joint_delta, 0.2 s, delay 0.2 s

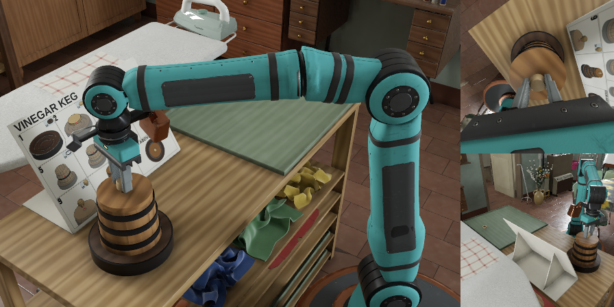R joints -40 5 90 0 84 140, 561 414 196, 0 0 -100, 98 -17 0, 30. Camera -172 965 938, 49 -63 -60, -79 -62 0

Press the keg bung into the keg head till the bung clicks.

R501500506500495500470
